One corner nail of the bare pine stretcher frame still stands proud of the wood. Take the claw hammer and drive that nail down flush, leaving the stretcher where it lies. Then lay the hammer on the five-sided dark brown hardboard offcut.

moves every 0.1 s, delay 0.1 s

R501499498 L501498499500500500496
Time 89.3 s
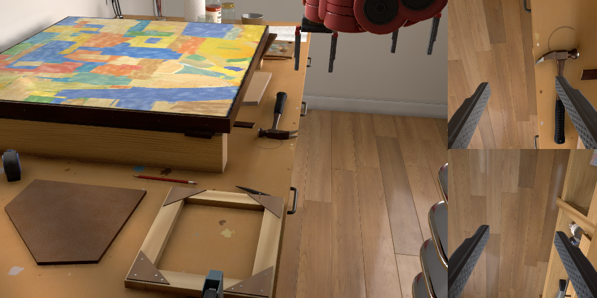C528 R624604577500600500402500518080e647531533 L562618584500600500402500518080e555541535

L502502506502500499500
L504508517504499498488
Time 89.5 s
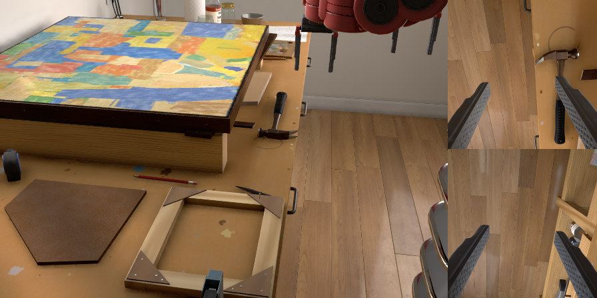C528 R624604577500600500402500518080e647531533 L562618584500600500402500518077e555541535

L505518531508499496500
L505527541511500493493
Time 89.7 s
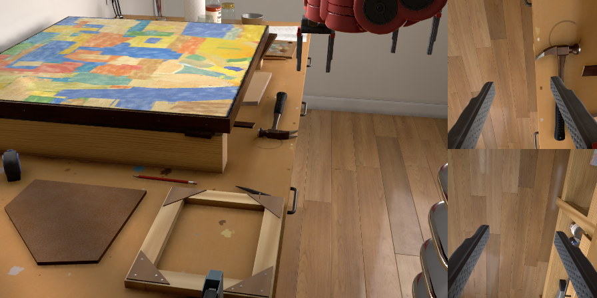C528 R624604577500600500402500518080e647531533 L563620588502600502402501518068e555542537

L501535546514502491500
L497541545515504489493
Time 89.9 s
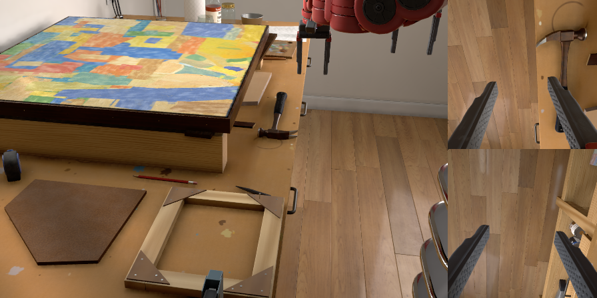C528 R624604577500600500402500518080e647531533 L563627598508599511402506519061e555549541

L491545540517506490500
L485548533518507491493
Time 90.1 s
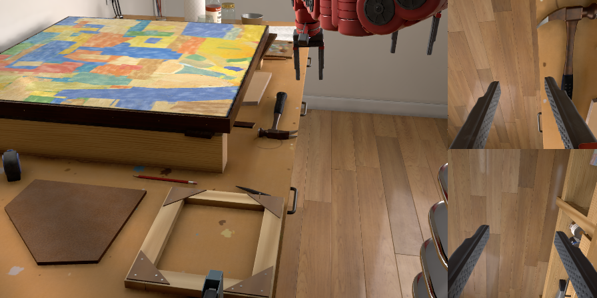C528 R624604577500600500402500518080e647531533 L562635606516597519403512523054e553557544

L479547525520505495500
L474544519522502498500
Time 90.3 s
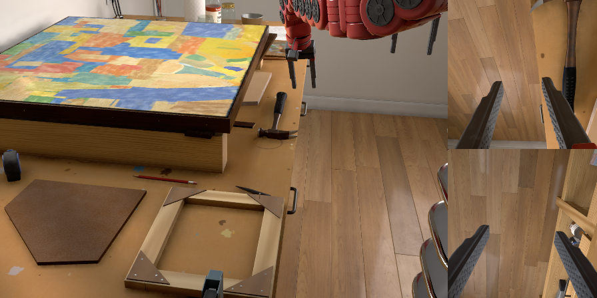C528 R624604577500600500402500518080e647531533 L559644611521593528405513528047e551565543

L472540511523499502500
L472534505522496505500
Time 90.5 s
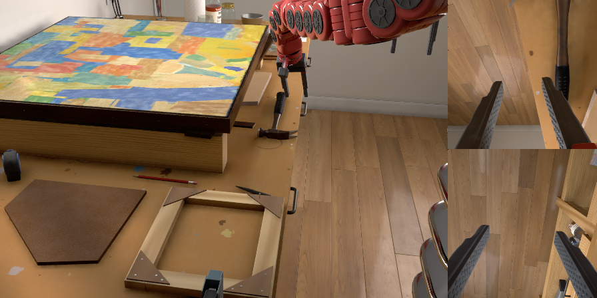C528 R624604577500600500402500518080e647531533 L555650613522590537405511529047e549570541

R501498498 L472529499521493507500
L473525495520492508500
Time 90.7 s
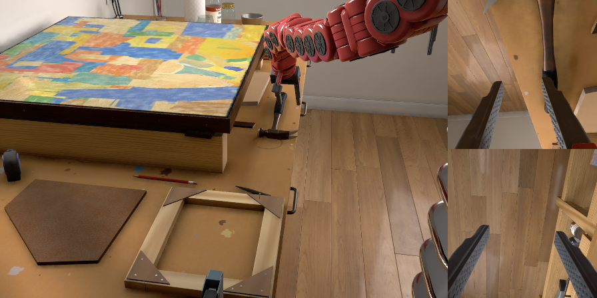C528 R624604577500600500402500518080e647531533 L550656614518586548404505528047e549581535

R501499498 L475520493518493508500
L479515491514494507500
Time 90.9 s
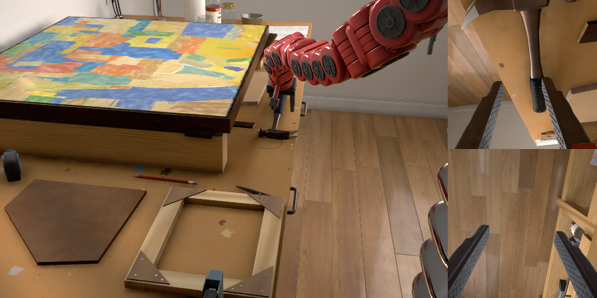C528 R624604577500600500402500518080e647531533 L544662613511579561403496523047e553596525

L485509492509496505500
L493504495505497503500
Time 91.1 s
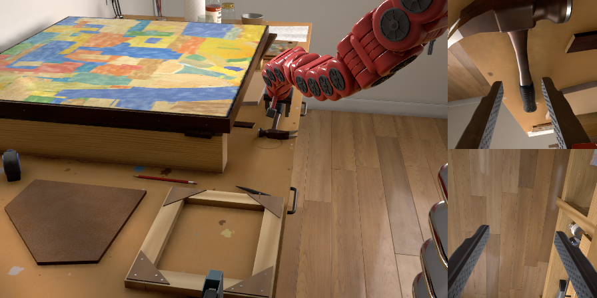C528 R624604577500600500402500518080e647531533 L542664612507576565402492520047e554599522

hold
hold
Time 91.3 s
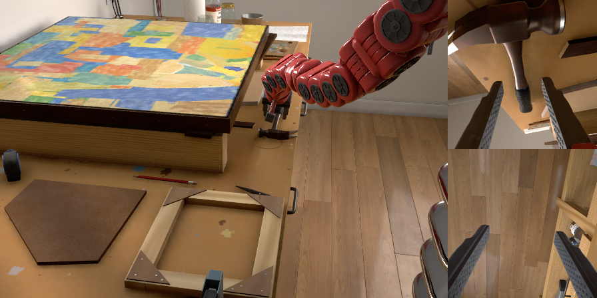C528 R624604577500600500402500518080e647531533 L540664611505574567402490518047e555602520

hold
hold
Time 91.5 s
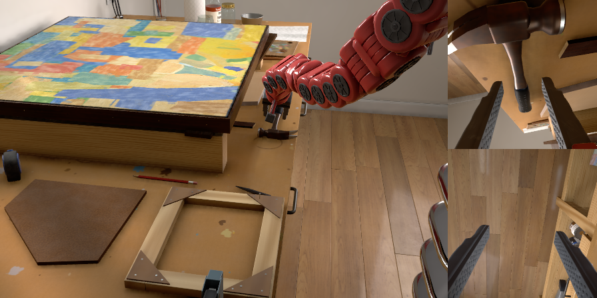C528 R624604577500600500402500518080e647531533 L540665612504574567402489518047e555603519

hold
L501498498
L502497498
hold
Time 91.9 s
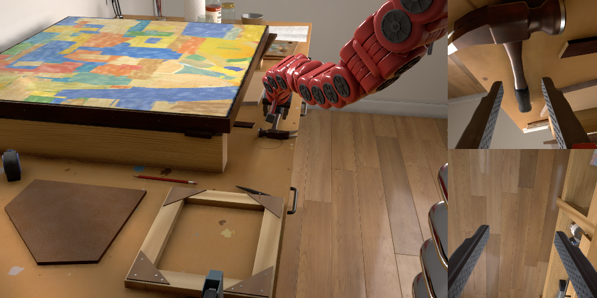C528 R624604577500600500402500518080e647531533 L540664611504574567402489518047e555603519

hold
hold
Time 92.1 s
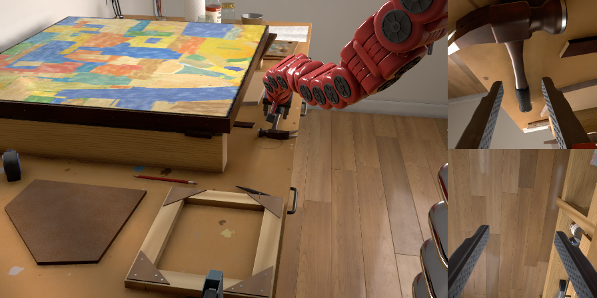C528 R624604577500600500402500518080e647531533 L541664611504574567402489518047e556603519

hold
L501500499
L501503499
L501505499
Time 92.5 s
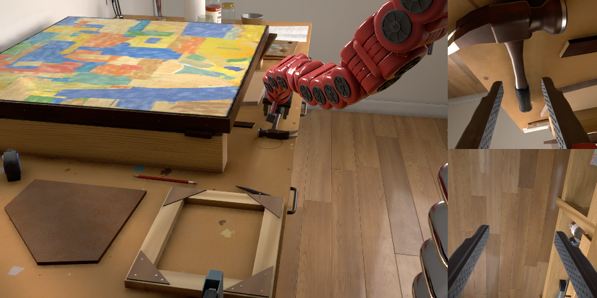C528 R624604577500600500402500518080e647531533 L541664611504574567402489518047e556603519

L502506499
L502505498500501500500
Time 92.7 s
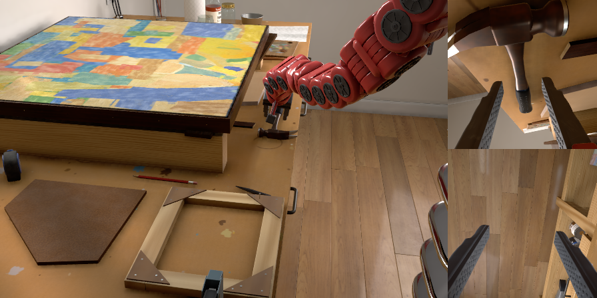C528 R624604577500600500402500518080e647531533 L541666611504574567402489518047e555603519

L502505498500501500489
L501504499
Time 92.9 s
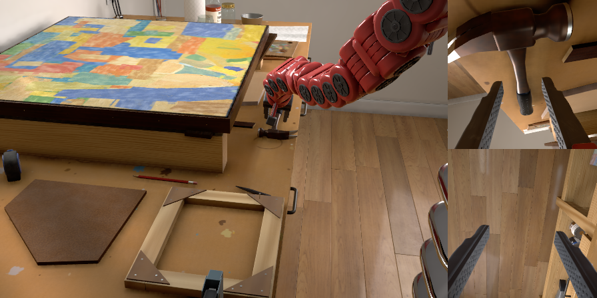C528 R624604577500600500402500518080e647531533 L541667611505574567402489518047e555603519

L501505500
L500504500
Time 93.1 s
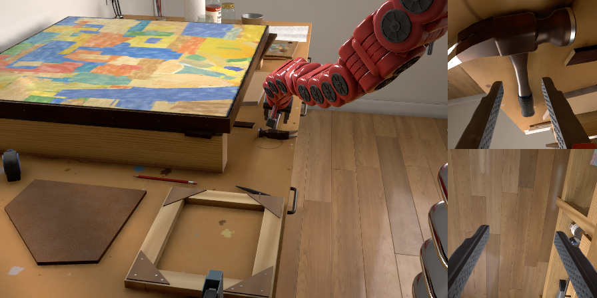C528 R624604577500600500402500518080e647531533 L541668611505574567402490519041e555603519

L500505499
L501505498
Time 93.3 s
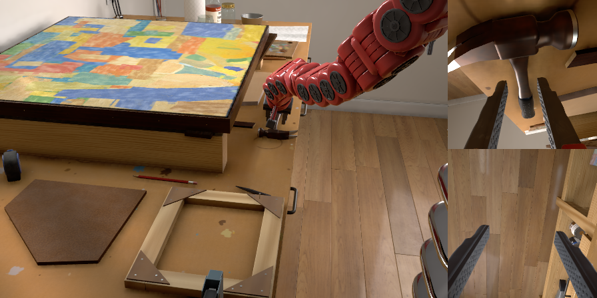C528 R624604577500600500402500518080e647531533 L541669611505574567402489519036e554603520

L501505498
L501505499
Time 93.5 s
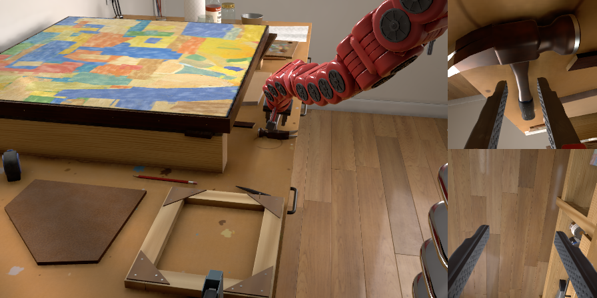C528 R624604577500600500402500518080e647531533 L541671611505574567402489519036e554603520

L500505499
L501505499
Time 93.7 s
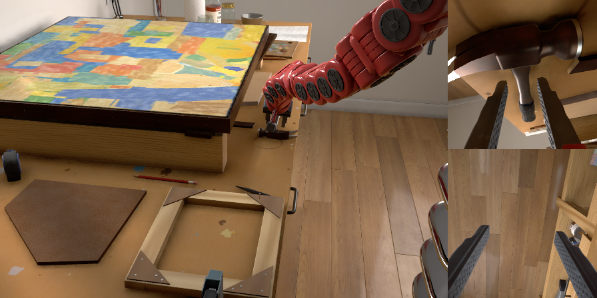C528 R624604577500600500402500518080e647531533 L541672611505574567402489519036e553603520

L501504498
L501498499
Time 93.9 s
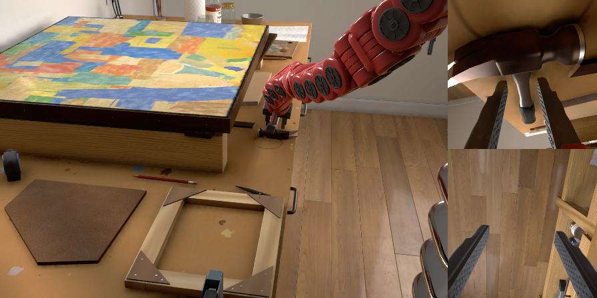C528 R624604577500600500402500518080e647531533 L541673611505574567402489519036e552602521

hold
hold
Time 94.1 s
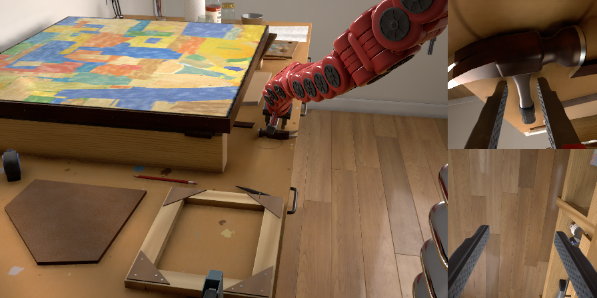C528 R624604577500600500402500518080e647531533 L541673611505573568402489519036e552602521

hold
hold
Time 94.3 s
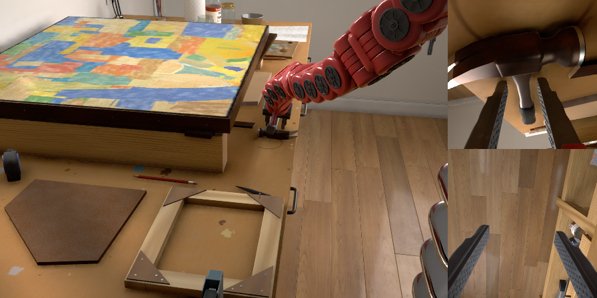C528 R624604577500600500402500518080e647531533 L541673611505574567402490519036e552602521

hold
L501498499500500500464
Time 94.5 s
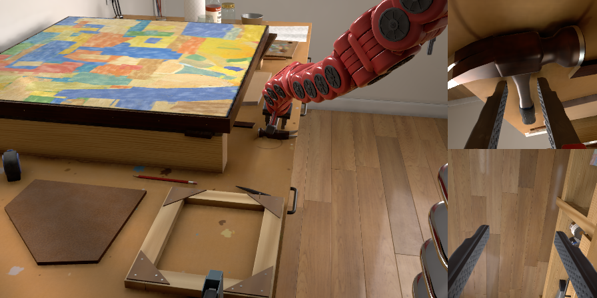C528 R624604577500600500402500518080e647531533 L541673611505574567402489519036e552602521

hold
L501498499
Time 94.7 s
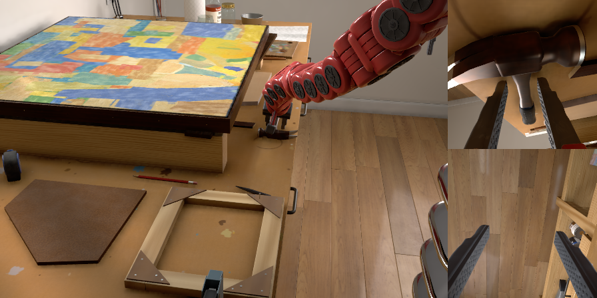C528 R624604577500600500402500518080e647531533 L541673611505574567402490519026e552602521

hold
hold
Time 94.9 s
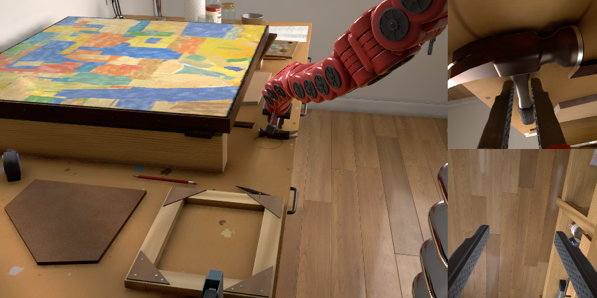C528 R624604577500600500402500518080e647531533 L541673611505574567402490519020e552602521

L502494499
L502488499
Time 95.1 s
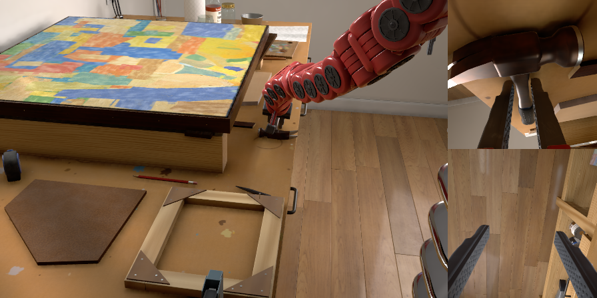C528 R624604577500600500402500518080e647531533 L541673611505574567402489519020e552602521

L501476500
L500463500
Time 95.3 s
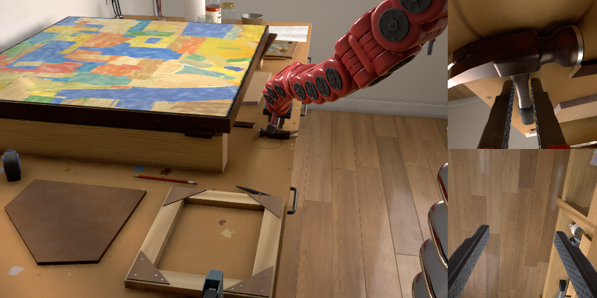C528 R624604577500600500402500518080e647531533 L542672611505574567402490519020e554603520

L500463499
hold
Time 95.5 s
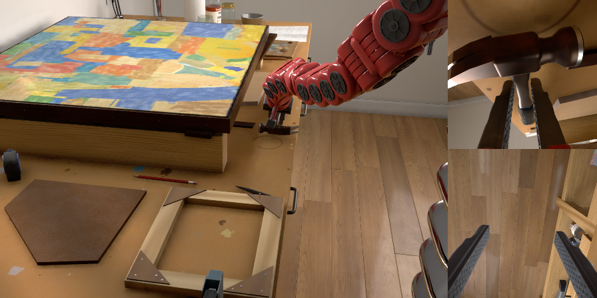C528 R624604577500600500402500518080e647531533 L541668611505575566402490519020e555603520

hold
L500496499
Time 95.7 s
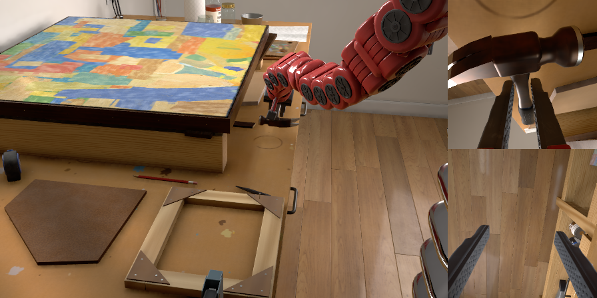C528 R624604577500600500402500518080e647531533 L541662611505574567402490519020e556603519

hold
hold
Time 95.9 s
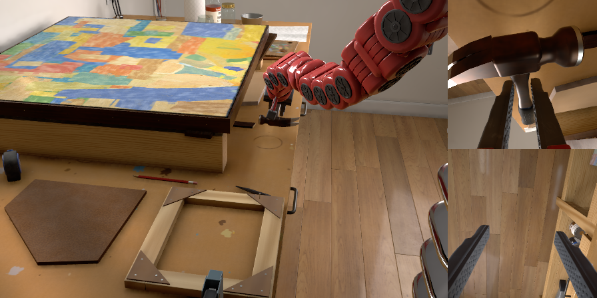C528 R624604577500600500402500518080e647531533 L541662611505574567402490519020e556603519

L501494496503498499500
L501491492506496496500
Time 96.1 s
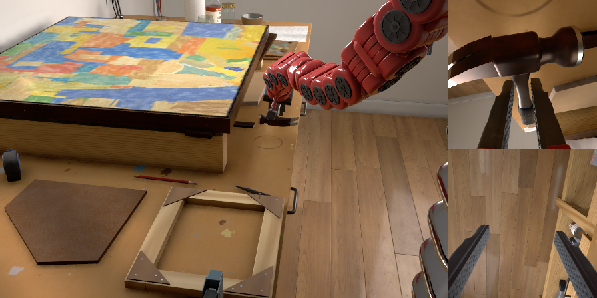C528 R624604577500600500402500518080e647531533 L541662611505574567402490519020e557603519

L501488487510494493500
L500484484514492491500
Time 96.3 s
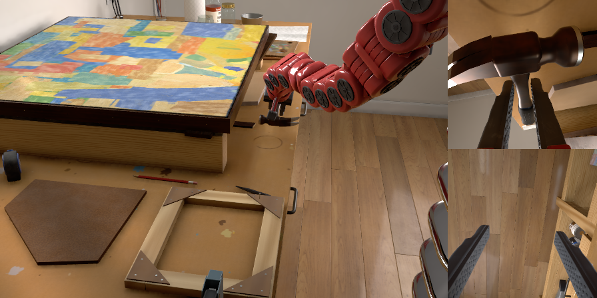C528 R624604577500600500402500518080e647531533 L541662611505572569402491517020e558604517

L500482481516490489500
L499481479517490489500
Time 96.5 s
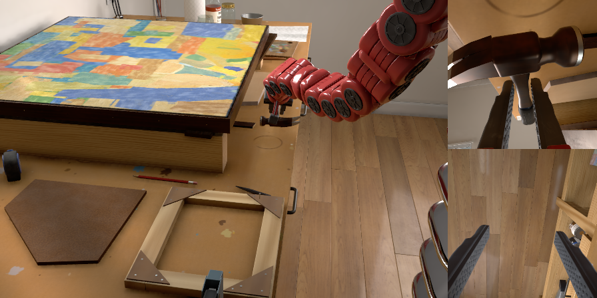C528 R624604577500600500402500518080e647531533 L541659607505565576401496510020e562610509

L499482477517490488500
L497482477517490488500
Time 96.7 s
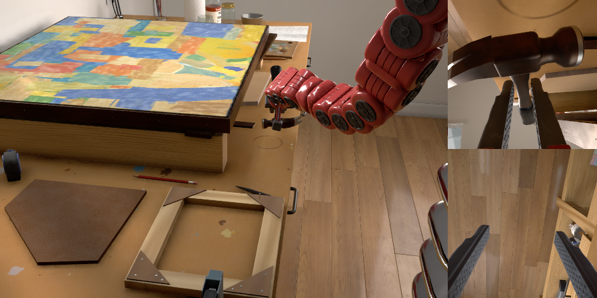C528 R624604577500600500402500518080e647531533 L541657604505558581400501505020e564612505

L496482475517489488500
L495481474516489488500
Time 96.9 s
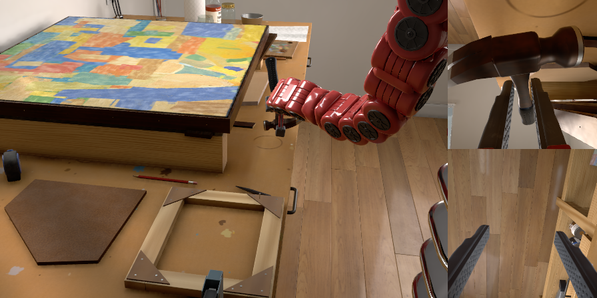C528 R624604577500600500402500518080e647531533 L541654600503549587400508499020e567616499

L495481472516490488500
L495481472516490487500
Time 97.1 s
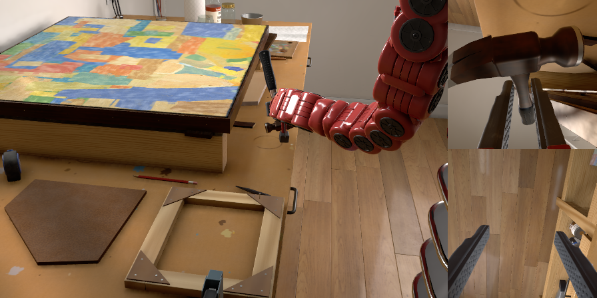C528 R624604577500600500402500518080e647531533 L540651595499538593402518492020e573620491

L494482470517490487500
L493481469517489487500e522508481
